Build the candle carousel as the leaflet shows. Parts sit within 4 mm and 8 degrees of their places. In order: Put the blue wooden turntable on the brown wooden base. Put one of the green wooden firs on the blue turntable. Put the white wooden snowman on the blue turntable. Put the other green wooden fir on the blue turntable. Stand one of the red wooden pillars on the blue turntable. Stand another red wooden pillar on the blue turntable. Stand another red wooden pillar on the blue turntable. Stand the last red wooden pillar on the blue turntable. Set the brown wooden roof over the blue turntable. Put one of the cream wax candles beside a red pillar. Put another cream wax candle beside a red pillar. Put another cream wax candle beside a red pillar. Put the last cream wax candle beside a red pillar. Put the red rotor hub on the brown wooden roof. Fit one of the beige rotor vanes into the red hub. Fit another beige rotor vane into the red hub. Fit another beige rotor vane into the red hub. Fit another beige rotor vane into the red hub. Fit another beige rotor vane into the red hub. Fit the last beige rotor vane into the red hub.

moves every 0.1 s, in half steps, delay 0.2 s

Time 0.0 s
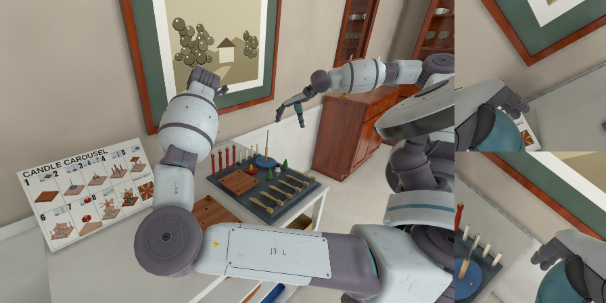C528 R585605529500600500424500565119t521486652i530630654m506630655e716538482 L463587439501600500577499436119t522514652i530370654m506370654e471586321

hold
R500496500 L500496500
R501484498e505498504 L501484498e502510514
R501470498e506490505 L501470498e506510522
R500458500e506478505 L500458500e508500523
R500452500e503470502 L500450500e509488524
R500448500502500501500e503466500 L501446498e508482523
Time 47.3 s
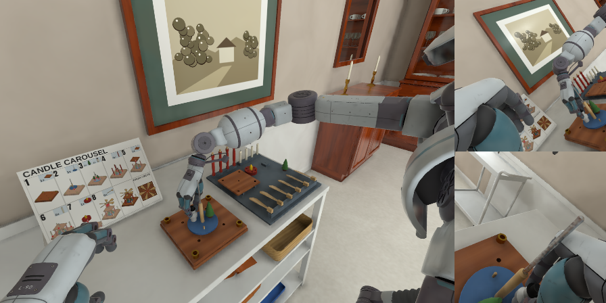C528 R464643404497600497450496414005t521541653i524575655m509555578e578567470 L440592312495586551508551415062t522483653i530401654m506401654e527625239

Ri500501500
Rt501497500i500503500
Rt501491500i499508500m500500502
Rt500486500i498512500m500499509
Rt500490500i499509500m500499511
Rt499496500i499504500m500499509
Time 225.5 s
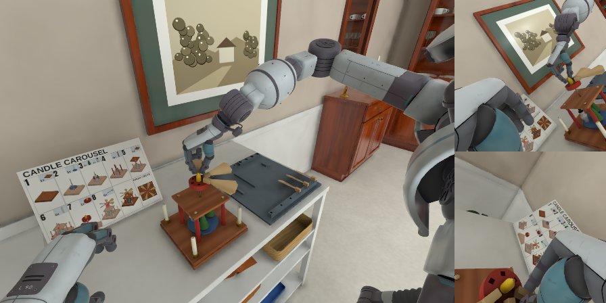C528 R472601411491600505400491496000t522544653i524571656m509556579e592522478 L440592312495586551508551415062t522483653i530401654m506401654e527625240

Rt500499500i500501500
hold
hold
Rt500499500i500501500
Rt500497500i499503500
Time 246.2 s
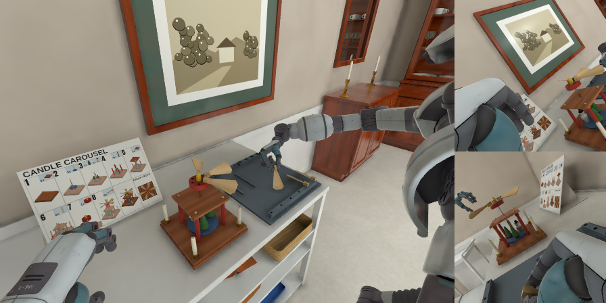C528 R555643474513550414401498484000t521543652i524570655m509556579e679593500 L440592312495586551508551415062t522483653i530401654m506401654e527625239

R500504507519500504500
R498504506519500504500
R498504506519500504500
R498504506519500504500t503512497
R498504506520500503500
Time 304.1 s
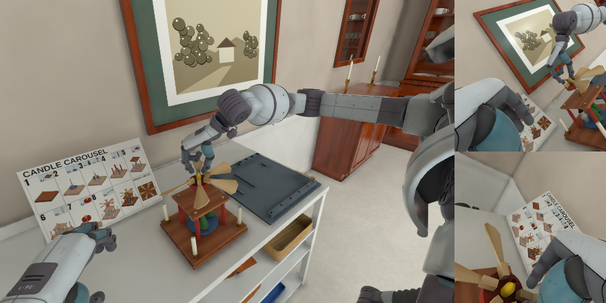C528 R472601410495600508400495507010t521536653i523580655m508554593e588566479 L440592312495586551508551415062t522483653i530401654m506401654e527625240

R510466503t501498500i500503500e507476508
R528456506500498500500e518476516
R553460512499494502500t500498500e539482532
R583478520499492502500
R601498526498490499500
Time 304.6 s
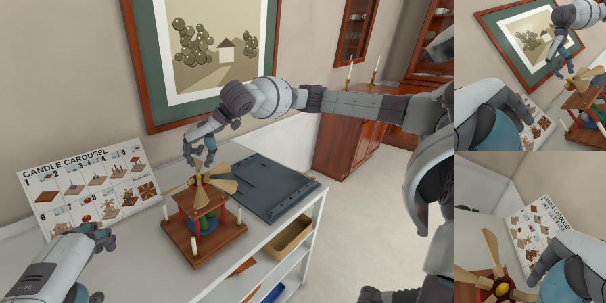C528 R476594411495600508400494506013t522535653i523582655m508554593e589562481 L440592312495586551508551415062t522483653i530401654m506401654e527625240

R607514528498488499500
R607524528497488498500e594520551
R608530526497486498500e601520548
R608532523497486498500e606520545
R608536526497484498500e610522540
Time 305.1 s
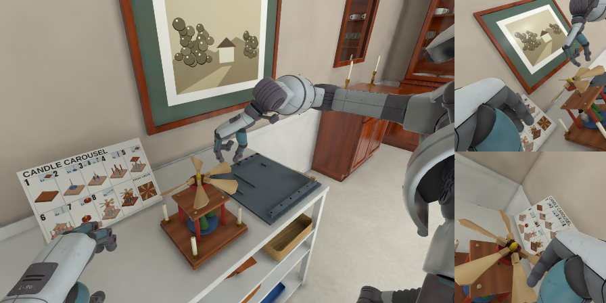C528 R502595417493600506400493496014t521534653i523582655m508554593e610564494 L440592312495586551508551415062t522483653i530401654m506401654e527625240

R607534528497484498500e616522535
R606536529497484498500e620518530
R603534532498482499500e628514523
R602538537497482498500e634510518
R600538540497482498500e637502510
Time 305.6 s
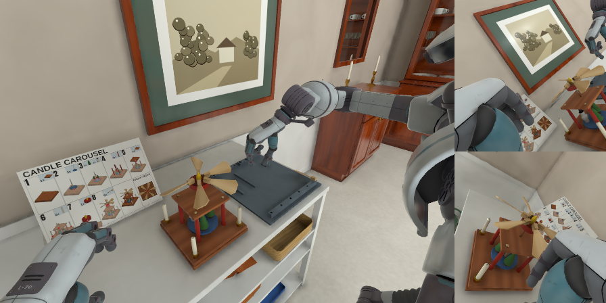C528 R530604424492600503402493482014t521534653i523582655m508554593e640570504 L440592312495586551508551415062t522483653i530401654m506401654e527625240

R599540544497482498500
R597538548497484498500
R596540552497484498500
R592540557497482498500
R587540560497484498500
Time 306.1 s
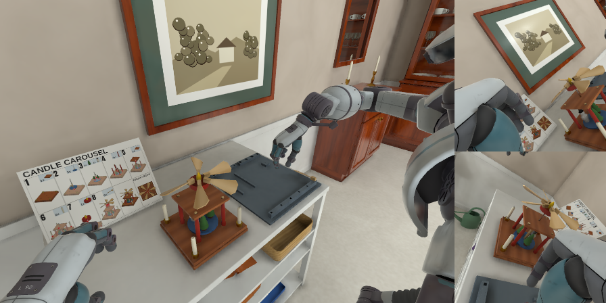C528 R556614435493600500406493467014t521534653i523582655m508554593e676571506 L440592312495586551508551415062t522483653i530401654m506401654e527625240

R585540564497484498500
R584542565497484498500
R582542567497486498500
R582544567500488497500
R579546564500488497500
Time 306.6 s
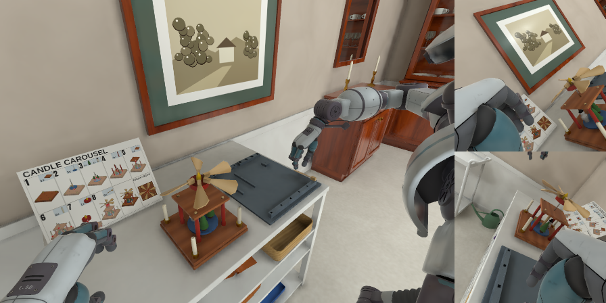C528 R579624450493600497412493453014t521534653i523582655m508554593e710566498 L440592312495586551508551415062t522483653i530401654m506401654e527625240

R574550561498488499500
R563552552498490499500
R549552542500492497500
R532546527
R516538515
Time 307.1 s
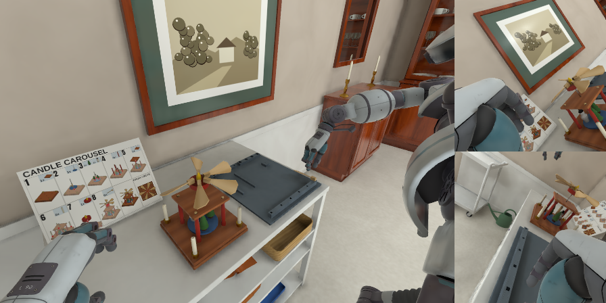C528 R598637466494600495417493445014t521534653i523582655m508554593e729560488 L441592312495586551508551415062t522483653i530401654m506401654e527625240

R506526505
hold
hold
hold
hold
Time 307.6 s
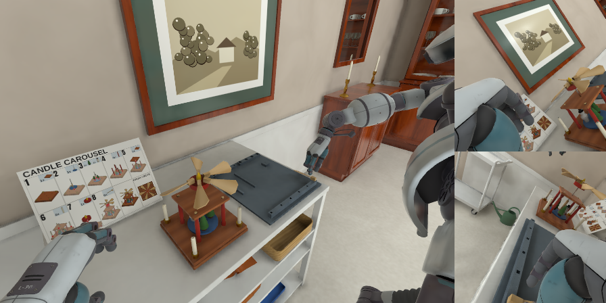C528 R601644468495600495418493444014t521534653i523582655m508554593e731560487 L440592312495586551508551415062t522483653i530401654m506401654e527625240

R500508500
R500518500
R500526500
R500530500
R500528500
R500522500
